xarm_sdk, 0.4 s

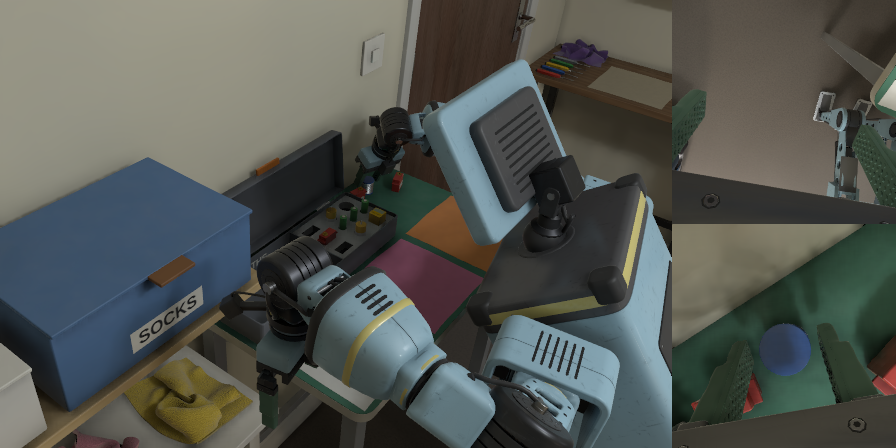R 645 -391 40, 36 -20 -91, -50 -87 -1, 49. L 405 450 232, 0 0 -100, 0 -100 0, 110. Base. Camera 112 1002 966, 33 -74 -59, -90 -44 6
right.set_servo_cartesian([645.3, -390.7, 40.4, -179.6, -24.1, -30.1])
right.set_gripper_position(379)
left.set_servo_cartesian([404.6, 449.6, 231.8, 180.0, -0.1, 0.0])
left.set_gripper_position(850)
base.move(0.0, 0.0, 0.0)

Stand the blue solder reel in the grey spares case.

right.set_servo_cartesian([645.3, -390.6, 38.3, -179.6, -24.1, -30.1])
right.set_gripper_position(333)
left.set_servo_cartesian([404.3, 449.6, 231.8, 180.0, 0.0, 0.0])
base.move(-0.1, -0.1, 0.0)
